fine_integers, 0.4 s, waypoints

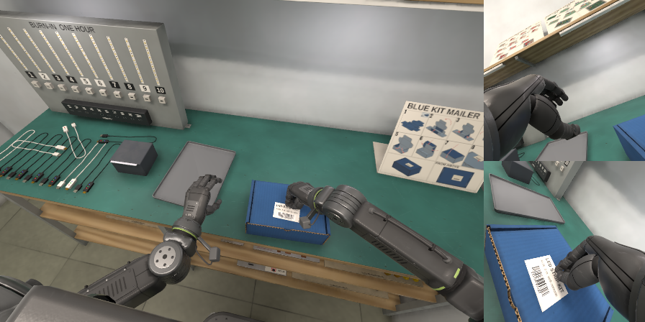R 466 -59 899, 2 14 -99, 81 57 10, 0, tips 12 36 102, 18 43 106, 3 42 105, -11 42 102, -23 44 92. L 415 140 984, 77 -26 -58, -63 -17 -76, 44, tips 12 -11 104, 17 -67 105, 3 -67 105, -10 -68 102, -23 -70 92. Base. Head 12 50. Camera 128 15 1478, 63 13 -77, 21 -98 0
46617,-5878,89933,-14157,-27428,-2146,0,1152,3632,10208,1835,4303,10581,316,4235,10497,-1088,4236,10169,-2285,4411,9195,41501,14039,98442,-18057,17246,-11600,4411,1231,-1077,10447,1741,-6745,10542,318,-6750,10539,-1047,-6771,10227,-2310,-6966,9170,0,0,0,2083,8730

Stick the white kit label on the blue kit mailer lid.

45731,-2814,88878,-14156,-27440,-2119,0,1233,3776,10231,1750,4104,10481,300,4131,10498,-1085,4283,10214,-2289,4436,9191,41491,14163,98382,-18062,17215,-11613,4432,1239,-1051,10447,1738,-6767,10543,322,-6759,10535,-1044,-6792,10229,-2308,-6973,9170,-2,-7,-2,2081,8730
